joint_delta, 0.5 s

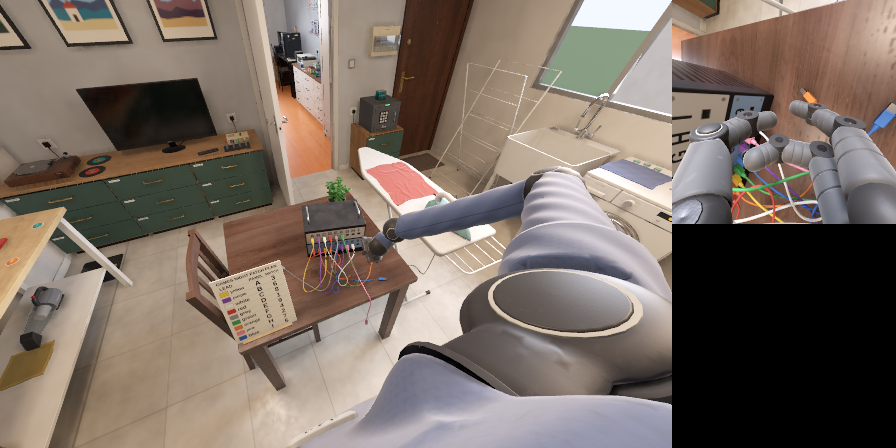R joints 54 72 -96 107 -27 -49 -69, 663 -582 845, 49 -29 -82, -85 6 -52, 0, tips 0 -20 169, 15 17 178, -15 -25 119. Torso joints 918. Base. Camera 124 -55 1738, 61 -39 -69, -54 -84 0

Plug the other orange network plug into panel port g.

R509399495440249338451500t500500500i500500500m500500500 B500500500
